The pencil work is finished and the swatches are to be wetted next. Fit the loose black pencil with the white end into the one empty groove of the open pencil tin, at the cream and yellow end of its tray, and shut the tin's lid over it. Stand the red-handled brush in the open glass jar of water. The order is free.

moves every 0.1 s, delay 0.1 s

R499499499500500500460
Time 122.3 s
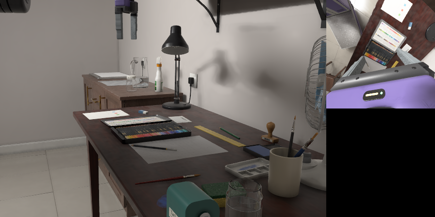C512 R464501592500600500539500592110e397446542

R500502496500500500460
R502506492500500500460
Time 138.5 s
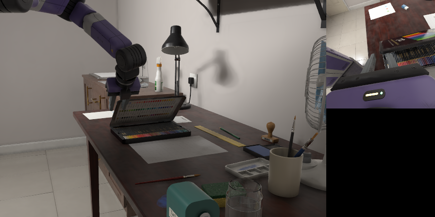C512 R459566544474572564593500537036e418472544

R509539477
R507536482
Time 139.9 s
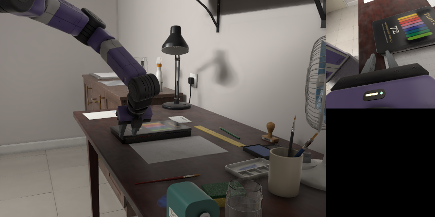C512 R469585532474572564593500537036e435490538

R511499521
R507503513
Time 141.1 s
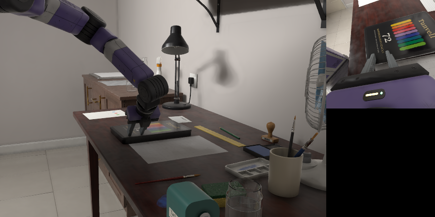C512 R475587543474571565593500538036e435489538

hold
hold
R500496497499500500492
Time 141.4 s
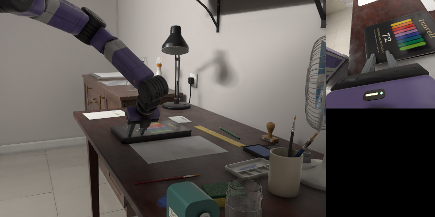C512 R475588543474571565593500537036e435490538

R501488494499501500500
R503480487497505500500
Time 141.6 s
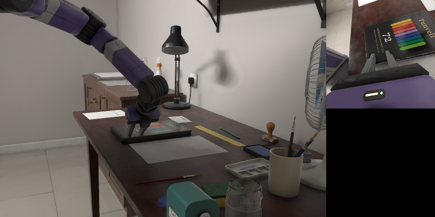C512 R475588542474572564593500537036e435489538

R506479477495509500500
R509487466492516501500
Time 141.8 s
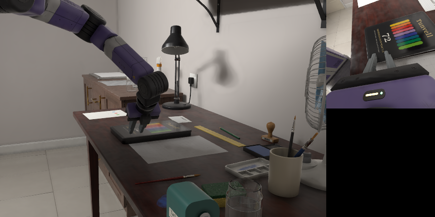C512 R475584540476573564594501534028e435487538

R511496456490522502500
R512500448489527503500
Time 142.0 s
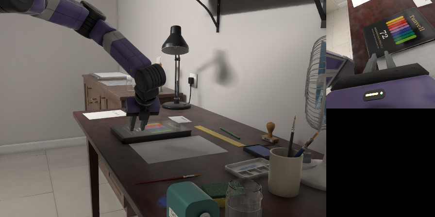C512 R477581535480575563596502527028e435484539

R514501443489530502500e515493495
R514501442491531501500
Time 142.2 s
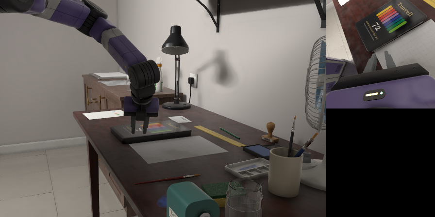C512 R480581522493581558600507503028e437483538

R514501442492531500500
R515501442494532499500
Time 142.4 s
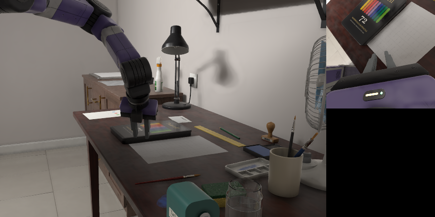C512 R483581509505585553597507478028e442481537

R514500442495532498500e518508490
R514500441497532497500e516516490
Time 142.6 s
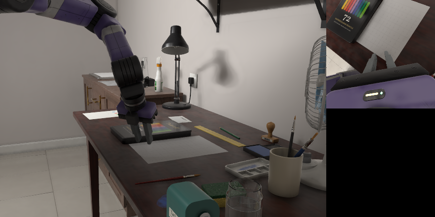C512 R486582499515587547592506461028e447481534

R514500442499532496500e522514486
R514499442500532495500e529509480
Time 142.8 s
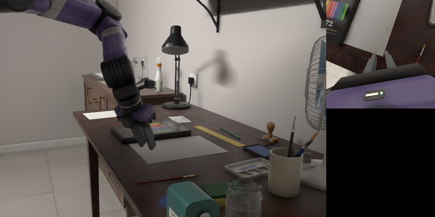C512 R489582483530588537576502435028e450485532

R513500444501531495500e531507477
R511506452502526495500
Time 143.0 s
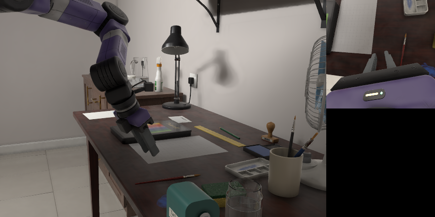C512 R492582470541586529557500418028e457487527

R508511462502520495500
R505514476502513496500
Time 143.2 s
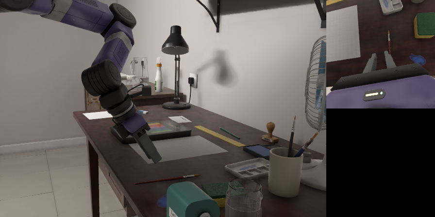C512 R495583459549584521539500408028e463489522

R503513487501507497500
R501508495
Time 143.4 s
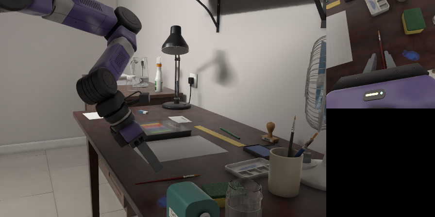C512 R496587454554582517529500404028e467492518

R499504499
hold
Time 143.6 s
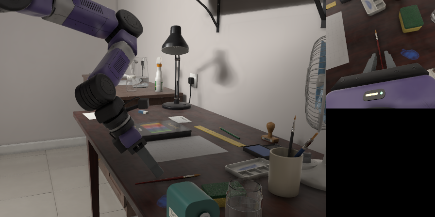C512 R497589452555582516527500404028e468494517

hold
hold
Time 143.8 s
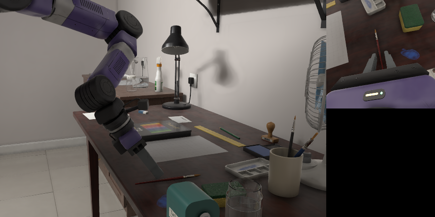C512 R496589452556582515527500404028e468494517

hold
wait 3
R500504502
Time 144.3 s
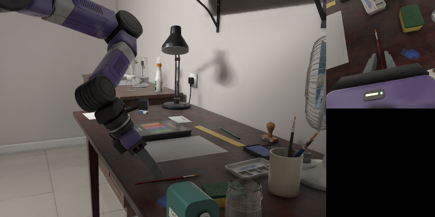C512 R496589452555582515527500404028e467494517

R501509504
R501509503
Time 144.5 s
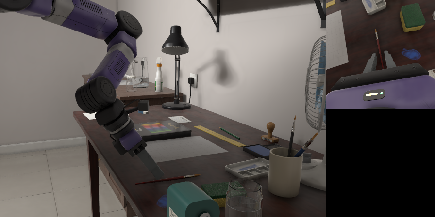C512 R497591453556582516527500404028e467494517

R500507501
R499504500
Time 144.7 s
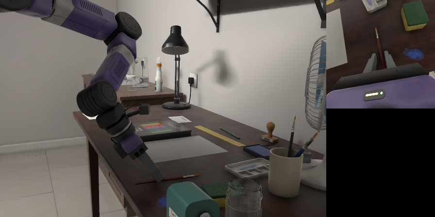C512 R497593454555582516527500404028e467495517

R499501499
hold
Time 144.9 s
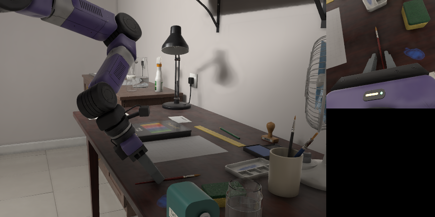C512 R497594454556582515527500404028e467496517

R499499499500500500472
hold
hold
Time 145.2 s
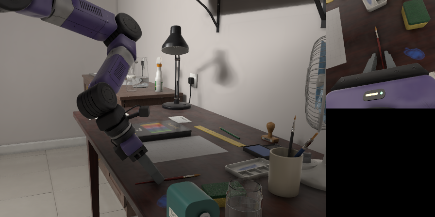C512 R497594454556582515527500404028e467496517

hold
hold
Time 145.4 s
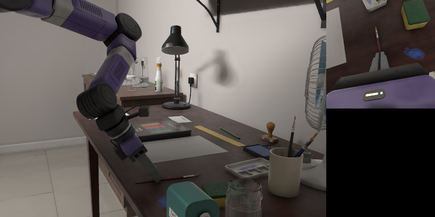C512 R497594454555582515527500404004e467496517

hold
R503490493499500503500
R507479486497499507500
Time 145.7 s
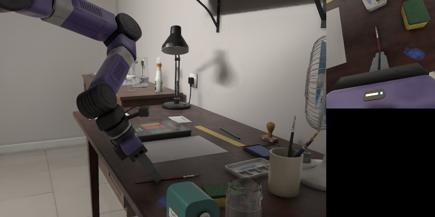C512 R497594454555582515527500404004e467496517

R512466475494498512500e509476499
R517455465492498516500e505484500
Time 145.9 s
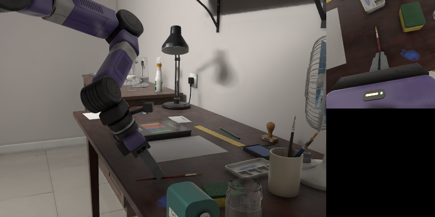C512 R498591452553584515527500404004e469492516

R520451460490498519500e507491494
R521452457490497521500e516490487
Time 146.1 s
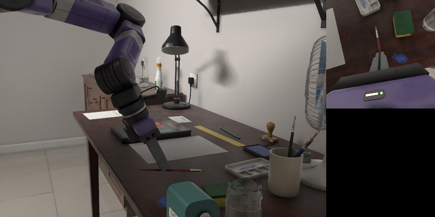C512 R502580443540591510529498404004e470488516

R522451454490497522500e525489475
R524445449489496524500e530493465
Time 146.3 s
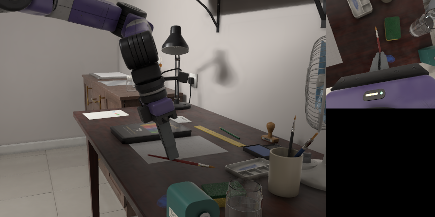C512 R506572437529595505531496405004e474486513

R525443446489495526500e533493457
R523450446489496527500
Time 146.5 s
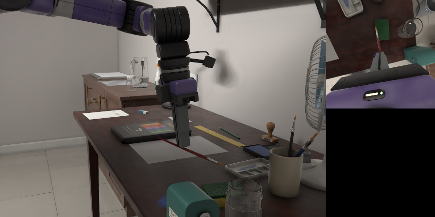C512 R511561426512599499535495406004e480484505

R522458449490497525500
R521472453492497523500e526493444
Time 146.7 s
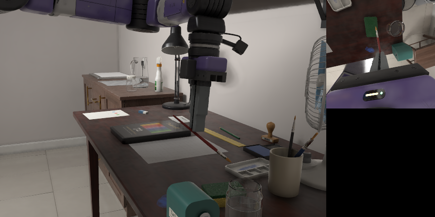C512 R518547411487599489540495408004e487482494

R520486458493496521500e523497441
R516494468495497516500e514503452
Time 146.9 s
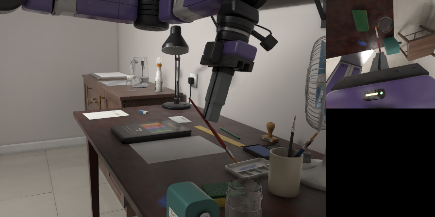C512 R522540401469594482542497409004e493481481

R510498480497498510500
R505499491499499504500
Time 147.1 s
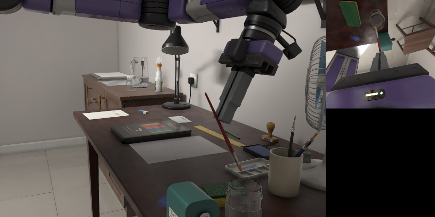C512 R526539393457588478544499410004e497481470

hold
hold
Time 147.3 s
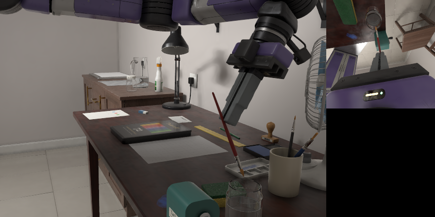C512 R528539390454586477545500411004e497482465

R500505501
R502512502
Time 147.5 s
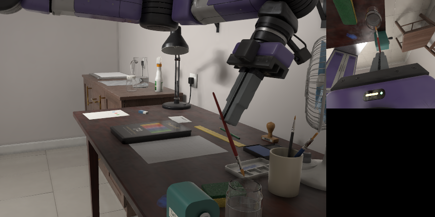C512 R528539390454586477545500411004e497482465

R505523503
R507532504
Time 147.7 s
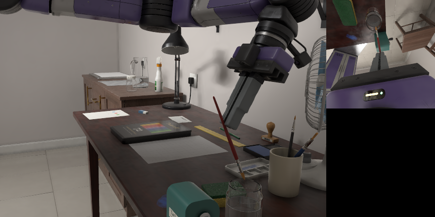C512 R528540391454586477545500411004e497484465

R508537504e499516491
R508537504e499514490
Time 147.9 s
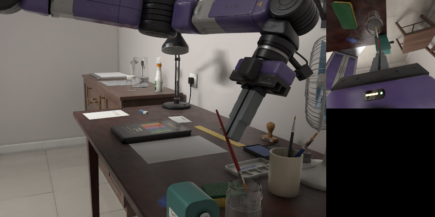C512 R529546391454586477545500411004e497488463

R506533504e499514491
R504525503e499511493
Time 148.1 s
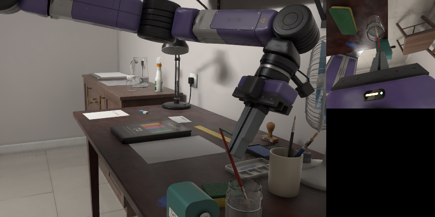C512 R532557393454585477545500411004e497491461

R502515501
R500507500500500500531
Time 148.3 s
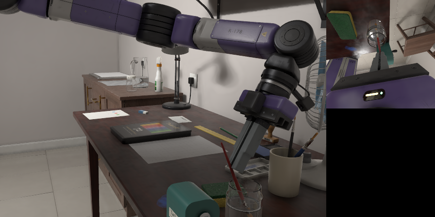C512 R533563393454586477545500411004e496493459

R499502500500500500500
hold
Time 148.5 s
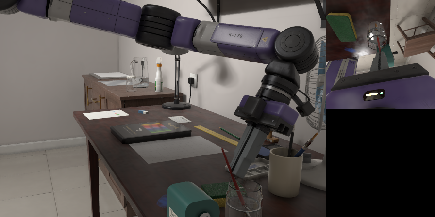C512 R533565393454586477545500411004e496494459

hold
hold
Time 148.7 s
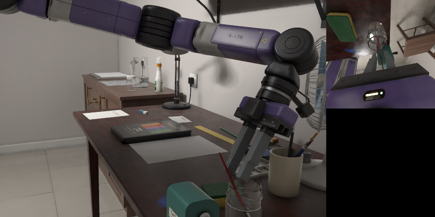C512 R533566394454586477545500411034e496494459

hold
hold
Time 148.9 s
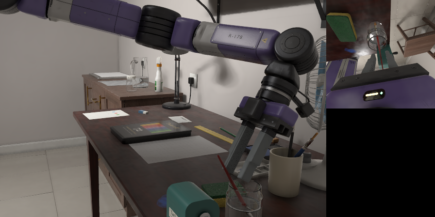C512 R533566394454586477545500411035e496494459

hold
R502489501500500500525
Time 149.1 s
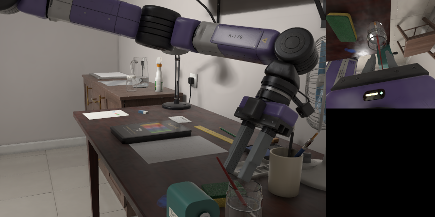C512 R533566394454586477545500411035e496494459

R506477503
R511460506
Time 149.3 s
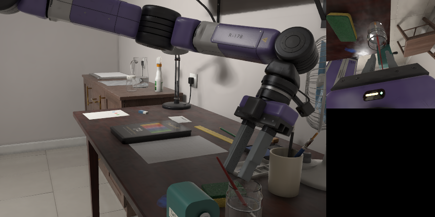C512 R534564394454586477545500411035e496494459

R514450507e505471497
R511456506e505473496
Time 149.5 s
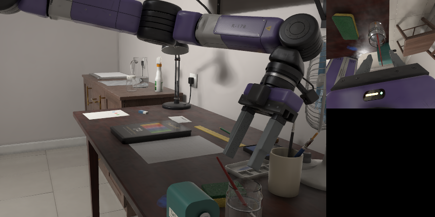C512 R536556395454586477545500411060e497490459

R507471504
R503485502
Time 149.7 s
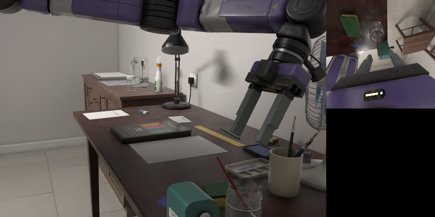C512 R539548396454586477545500411060e498483458

hold
hold
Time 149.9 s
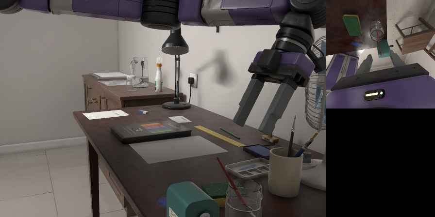C512 R540543397454586477545500411060e499482457

hold
hold
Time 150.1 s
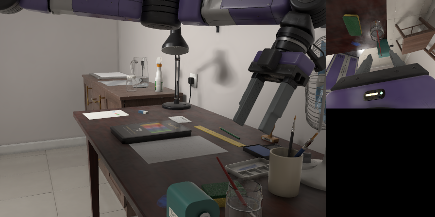C512 R540543397454586477545500411060e499481457

hold
hold
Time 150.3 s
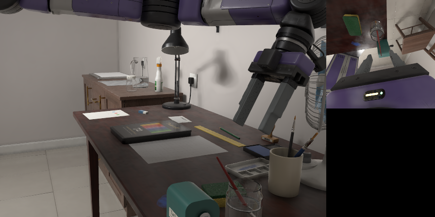C512 R540543397454586477545500411060e499482457

hold
hold
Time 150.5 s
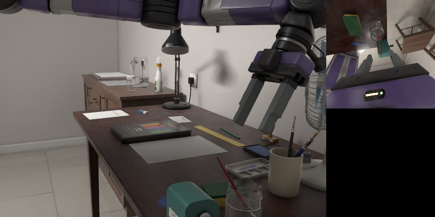C512 R540543397454586477545500411060e499482457

hold
hold
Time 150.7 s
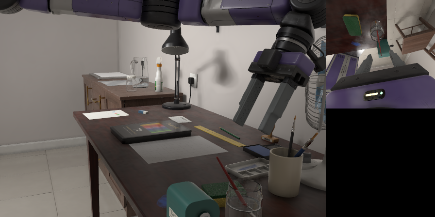C512 R540543397454586477545500411060e499482457

done
